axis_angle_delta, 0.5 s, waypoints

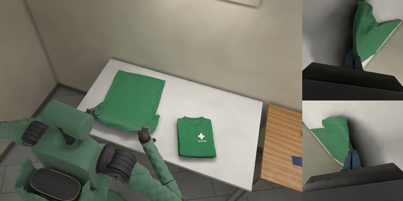R 575 -168 891, 63 31 -71, -74 0 -67, 3. L 575 222 890, 64 -31 -71, 74 0 67, 3. Base. Camera -357 -524 2609, 57 18 -80, 34 -94 2

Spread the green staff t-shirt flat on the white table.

right position: -5.7 0.0 -2.9; rotation: -0.34 -0.92 -0.17 0.7; gripper: 0.0
left position: -5.7 0.1 -2.9; rotation: 0.00 -0.98 0.20 0.8; gripper: 0.1
base: 0.1 0.0 0.0
